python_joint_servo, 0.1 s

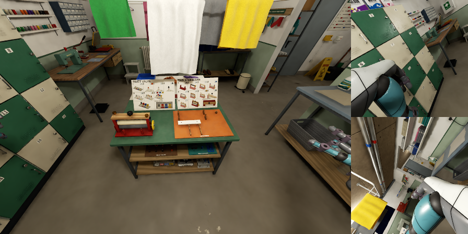R joints -28 20 50 136 53 -12 87, 396 -562 411, 91 39 15, 39 -92 3, 83, tips 21 -14 152, 22 125 154, 8 55 99. L joints 3 62 28 97 25 -65 45, 580 848 311, 23 26 -94, -62 -71 -34, 50, tips 22 -23 153, 30 -93 154, 6 -93 154. Torso joints 539. Base. Head -3 41. Camera 150 -4 745, 75 -4 -66, -5 -100 0
right.servo_j([-0.496, 0.348, 0.868, 2.370, 0.919, -0.205, 1.517])
right.gripper.move(0.083)
right.move_thumb(0.021, -0.014, 0.152)
right.move_index(0.022, 0.125, 0.154)
right.move_middle(0.008, 0.055, 0.099)
left.servo_j([0.055, 1.089, 0.482, 1.693, 0.433, -1.130, 0.794])
left.gripper.move(0.050)
left.move_thumb(0.022, -0.023, 0.153)
left.move_index(0.030, -0.093, 0.154)
left.move_middle(0.006, -0.093, 0.154)
torso.move(0.539)
base.move(0.000, 0.000, 0.000)
head.move(-0.049, 0.720)

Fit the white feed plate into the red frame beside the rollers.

right.gripper.move(0.082)
right.move_index(0.021, 0.124, 0.154)
right.move_middle(0.008, 0.055, 0.093)
left.move_middle(0.006, -0.094, 0.155)
head.move(-0.046, 0.720)
